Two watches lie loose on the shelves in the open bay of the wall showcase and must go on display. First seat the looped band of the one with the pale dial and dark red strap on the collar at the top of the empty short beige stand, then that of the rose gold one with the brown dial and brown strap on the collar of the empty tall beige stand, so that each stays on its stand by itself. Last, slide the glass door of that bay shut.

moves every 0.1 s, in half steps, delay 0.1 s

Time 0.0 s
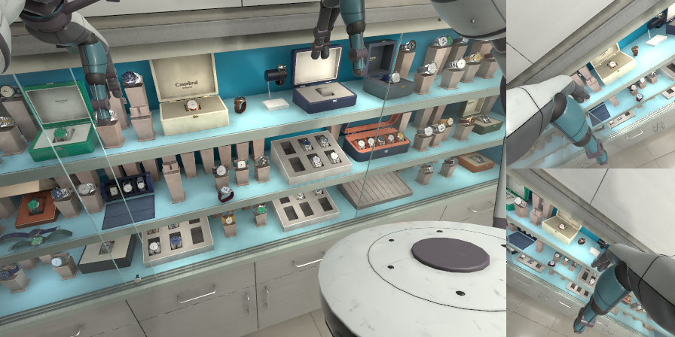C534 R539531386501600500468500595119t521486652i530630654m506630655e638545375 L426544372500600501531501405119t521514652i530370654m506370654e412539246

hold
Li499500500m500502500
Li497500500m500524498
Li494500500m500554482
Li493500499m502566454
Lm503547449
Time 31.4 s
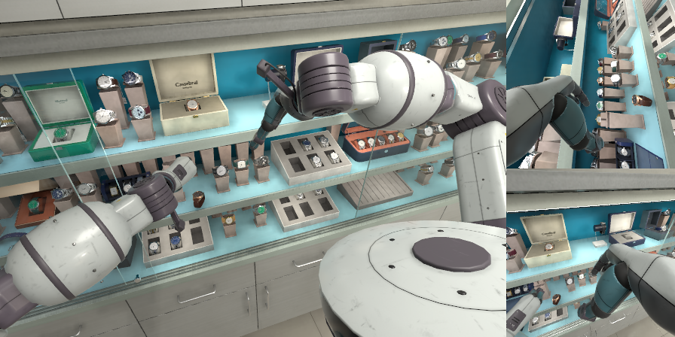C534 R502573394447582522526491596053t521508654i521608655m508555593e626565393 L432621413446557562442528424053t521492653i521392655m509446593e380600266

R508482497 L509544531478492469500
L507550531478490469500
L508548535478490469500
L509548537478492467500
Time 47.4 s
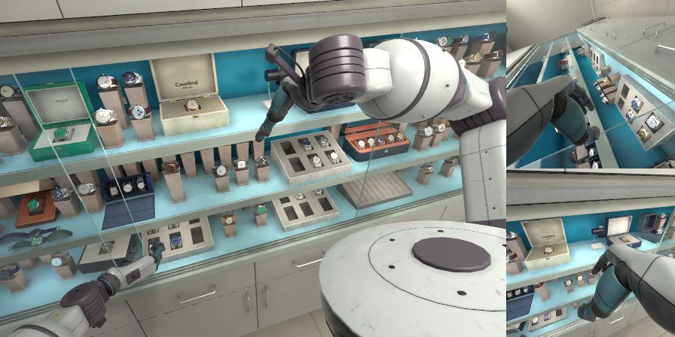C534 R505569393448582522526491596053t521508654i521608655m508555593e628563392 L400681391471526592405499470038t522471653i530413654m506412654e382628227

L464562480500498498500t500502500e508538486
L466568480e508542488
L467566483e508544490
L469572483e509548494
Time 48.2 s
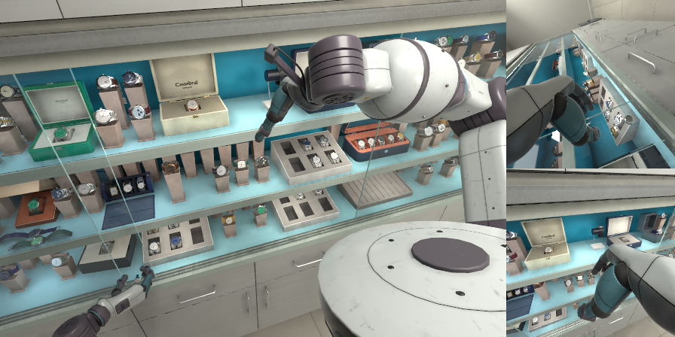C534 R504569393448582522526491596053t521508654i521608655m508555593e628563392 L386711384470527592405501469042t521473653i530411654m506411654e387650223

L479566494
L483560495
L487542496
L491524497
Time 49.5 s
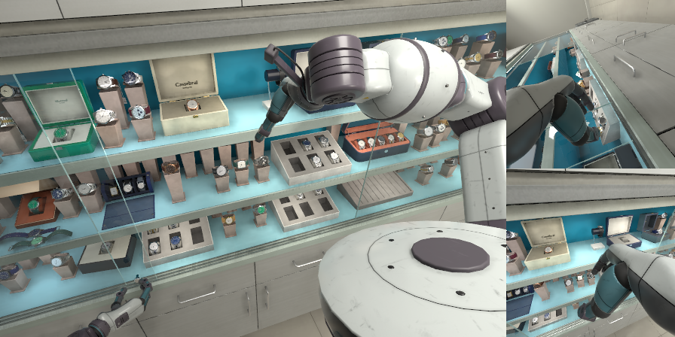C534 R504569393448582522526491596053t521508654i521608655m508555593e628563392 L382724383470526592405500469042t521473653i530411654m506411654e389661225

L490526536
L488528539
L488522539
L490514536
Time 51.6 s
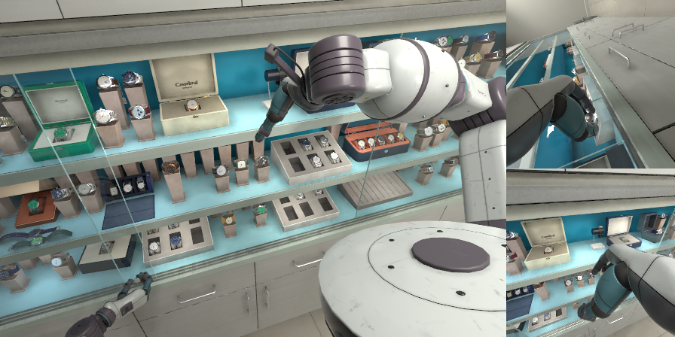C534 R505569393448582522526491596053t521508654i521608655m508555593e628563392 L379731395470526592405500469020t522463653i530421655m506423654e390670236

Lt500496500m500505500
Lt500496500m500499500
Lt500496500
Lt500496499i500504499m500503499
Lt501488496i500510497m500508497
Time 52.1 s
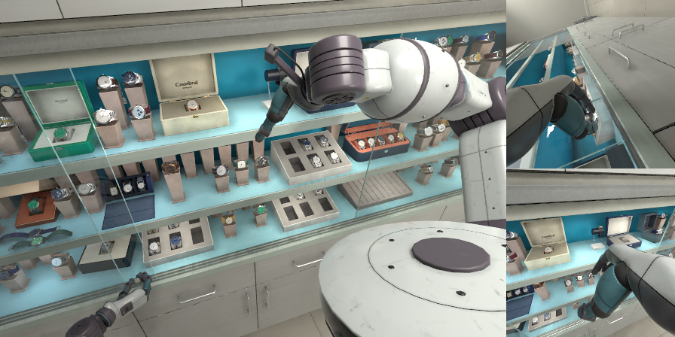C534 R504569393448582522526491596053t521508654i521608655m508555593e628563392 L379731395470526592405500469016t521459653i530420655m506424655e390670236

Lt502484494i500512496m501509497
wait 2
Lt502483495i499511497
Lt502481493i499512496m500508497
Lt502478493i499514496m500509497
L510500500t502477492i499515496
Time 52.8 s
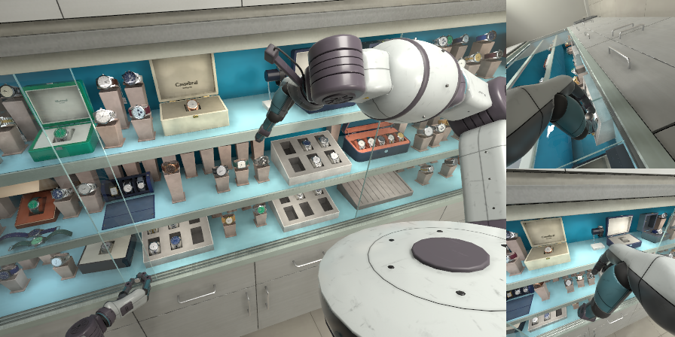C534 R504569393448582522526491596053t521508654i521608655m508555593e628563392 L379731395470526592405500469012t522458652i530423654m506427654e390670236

L525500506t502480493i499513496m501508497
L545500514t502482494i500510497m501506497
L569500522t502478493i500509497
L590500529t503474491i500508497
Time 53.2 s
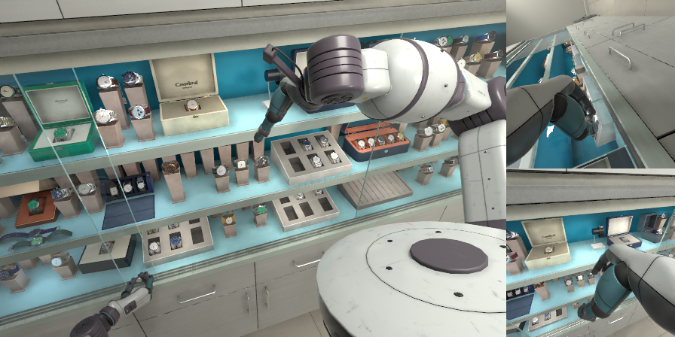C534 R504569393448582522526491596053t521508654i521608655m508555593e628563392 L384731397469526591405500468013t521462653i530427653m506430654e391671236

L605502534t503472491i499511496m500505497
L614502537
L614502537t503473491
L612502537t503474491
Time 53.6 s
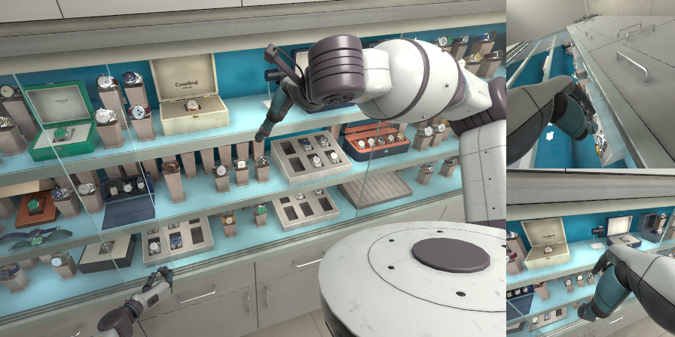C534 R504569393448582522526491596053t521508654i521608655m508555593e628563392 L404731404469526591405500468012t521460653i530426654m505429654e392675240

L612502535
L612502535
L612502537
L614502537
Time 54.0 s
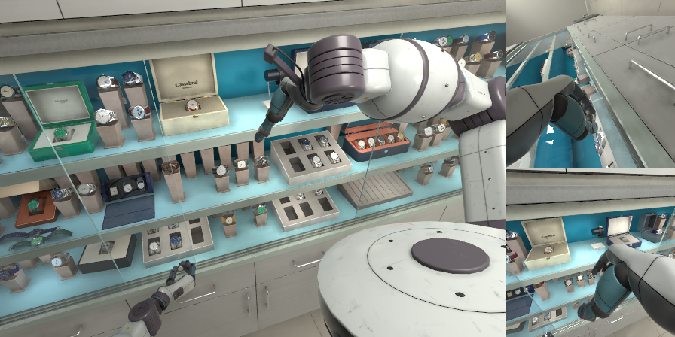C534 R504569393448582522526491596053t521508654i521608655m508555593e628563392 L424730410469526591405500468012t521460653i529426654m505430654e394680247

L614502537
L614502537
L614504537
L612504537
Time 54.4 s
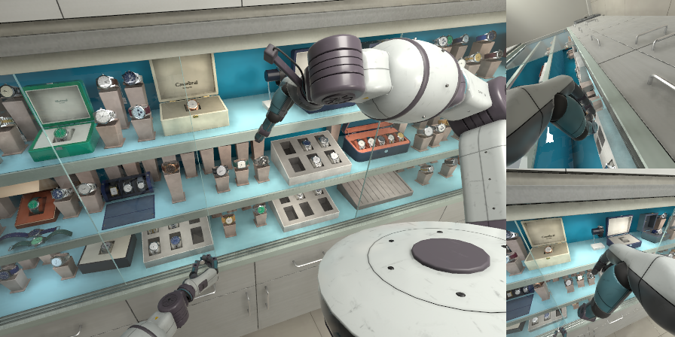C534 R504569393448582522526491596053t521508654i521608655m508555593e628563392 L442730416469526591405500468012t521460653i529426654m505429654e395684254

L612504537
L612504537
L612504537500502500500
L614504537
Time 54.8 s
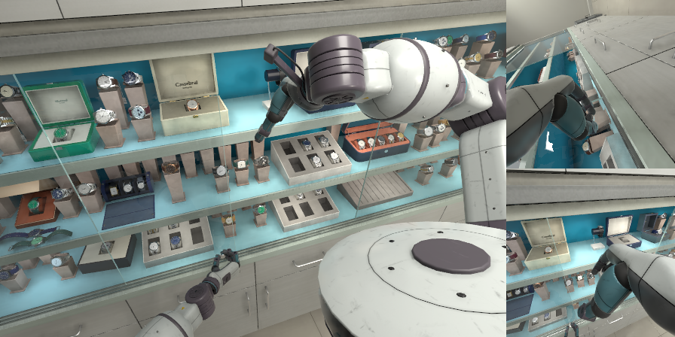C534 R504569393448582522526491596053t521508654i521608655m508555593e628563392 L465730424469526591405500468012t521460653i529426654m505429654e401692269

L614504539
L614504539
L612504537
L612504537
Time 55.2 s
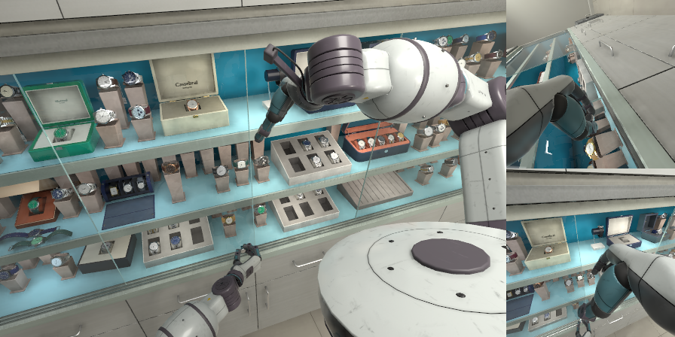C534 R504569393448582522526491596053t521508654i521608655m508555593e628563392 L486730430469526591405500468012t521460653i529426653m505429654e410700282

L610504538
L612504539
L612506539
L612506539
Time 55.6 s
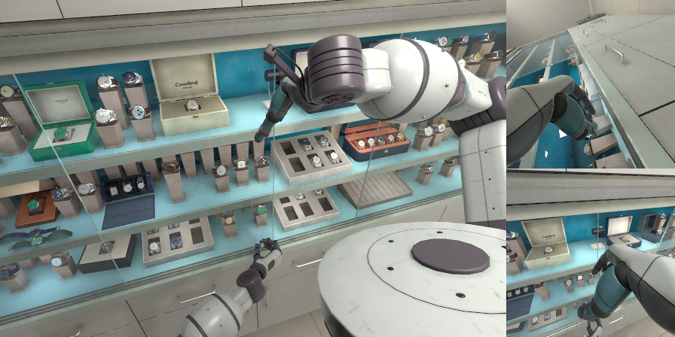C534 R504569393448582522526491596053t521508654i521608655m508555593e628563392 L506730437469526591405500468012t521460653i529426653m505429653e422707295

L612506539
L610506540e574524566
L610506538
L610506538
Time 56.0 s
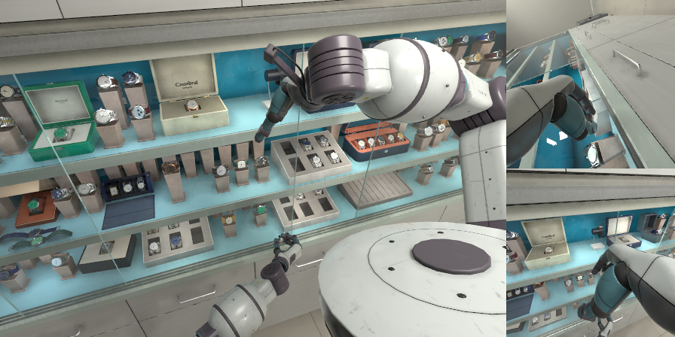C534 R504569393448582522526491596053t521508654i521608655m508555593e628563392 L527730444469525592405500468012t521460653i529426653m505429654e437713307

L610506540
L612506539
L610506540
L610506540e589506556
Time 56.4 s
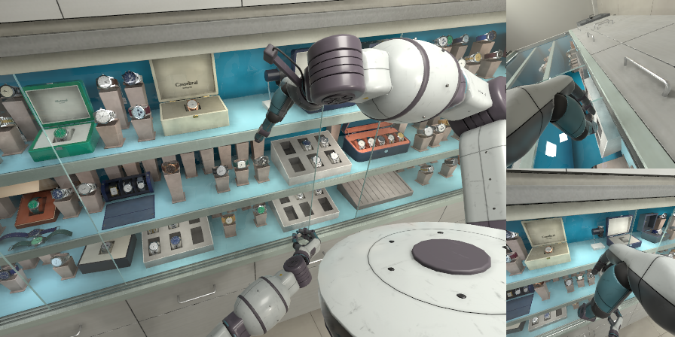C534 R504569393448582522526491596053t521508654i521608655m508555593e628563392 L545730450469526591405500468012t521460653i529426653m505429653e450716315

L610506540
L610506540
L610506540
L608508540
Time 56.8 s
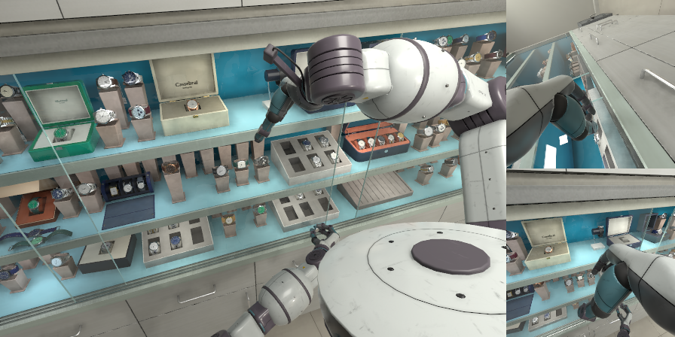C534 R504569393448582522526491596053t521508654i521608655m508555593e628563392 L568730457469526591405500468012t521460653i529426653m505429653e473718326

L608508540e595486546
L608508540e578462564
L604506539e563440582
L596506536e553428584
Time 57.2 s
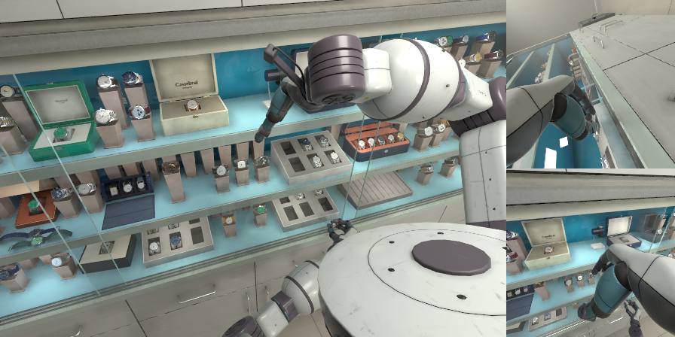C534 R504569393448582522526491596053t521508654i521608655m508555593e628563392 L588730464469525592405500468012t520460653i529426653m505429654e490712337

L583506532e550430575
L566506527e543436561
L551506524t504476492i500513495m501508496e535446549
L536506518e529460536
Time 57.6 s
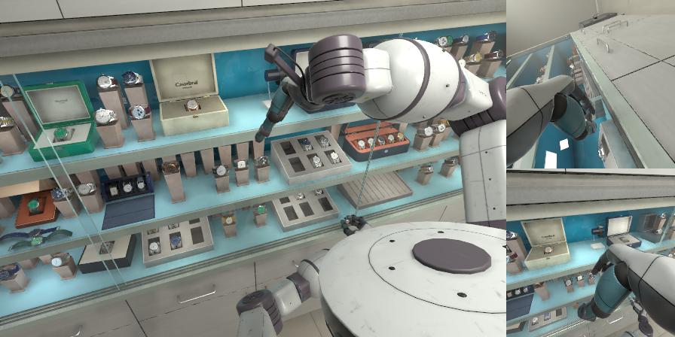C534 R505569393448582522526491596053t521508654i521608655m508555593e628563392 L603730468469525592405500468012t520459653i530425653m505429654e499700350

L525506516e524476520
L519506513
L516506511
L512506510
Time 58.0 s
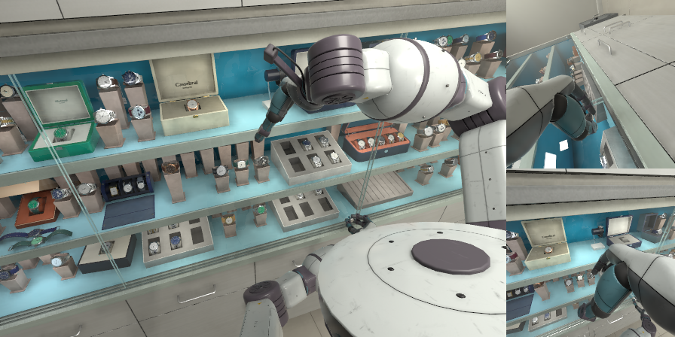C534 R504569392448582522526491596053t521508654i521608655m508555593e628563392 L606730470469526592405500468011t521461653i530427653m506430653e502697352

hold
Lt504474491i499510496m501505498
hold
hold
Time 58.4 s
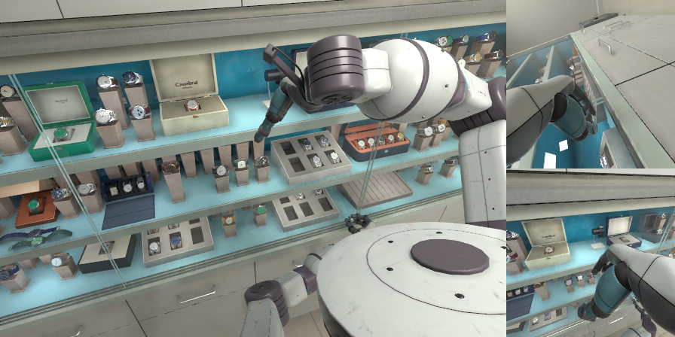C534 R504569393448582522526491596053t521508654i521608655m508555593e628563392 L606730470469526592405500468011t521462653i529428652m506432652e503697352

Lt503479494i500507498m500502499
Lt501493499i500502500m500501500
Lt500501500i500499500m500499500
hold
Lt500499499i500498500m500498500
Lt500499499i500498500m500497501
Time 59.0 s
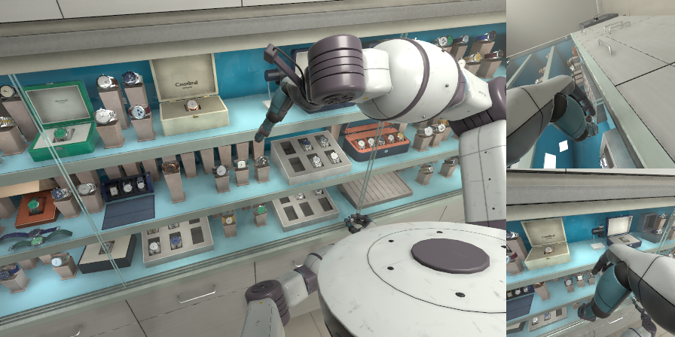C534 R504569393448582522526491596053t521508654i521608655m508555593e628563392 L607730471470526592405500468016t520466654i529428652m506432651e503696352

Lt501500499i500497500m500495501
Lt501503499i500491501m500489501
Lt502507500i500486502m500479503
Lt502510500i500485502m500480503
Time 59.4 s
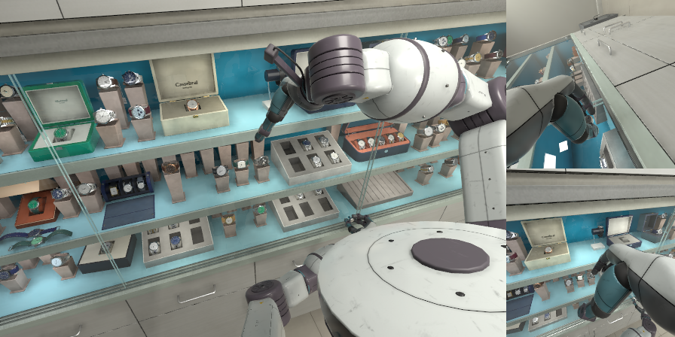C534 R504569393448582522526491596053t521508654i521608655m508555593e628563392 L607730471470526592405500469025t521469653i529421653m506426651e504696352

Lt501506500m500478503
Lt500502500i500496500m500482502
Lt499499500i501500500m500486502
Li500501500
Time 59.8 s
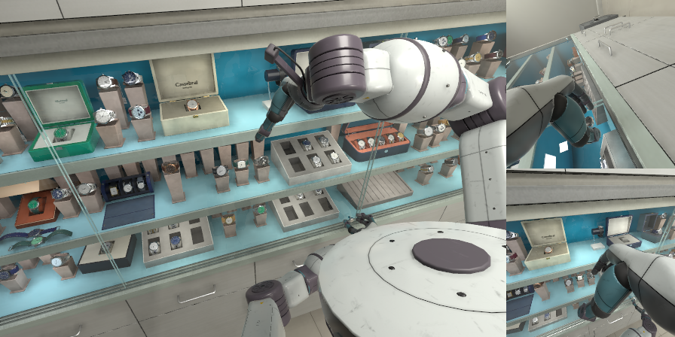C534 R504569393448582522526491596053t521508654i521608655m508555593e628563392 L608730470470526592405500469048t522476653i530409654m506404653e503697352

L498500502m499495502
L504498487m499497502
L511496468m499499502
L521494446m500505500
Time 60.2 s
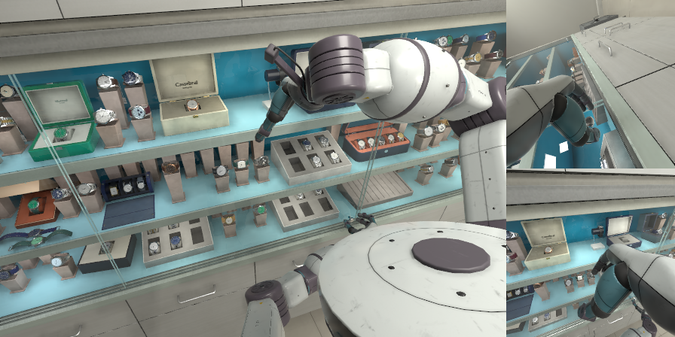C534 R504569393448582522526491596053t521508654i521608655m508555593e628563392 L608730468470526592405500469049t521475653i530410654m506399655e503698351

L524490431m500509499e491518485
L527490424m500508499e493520483
L525490425e495520483
L525490425e500522480
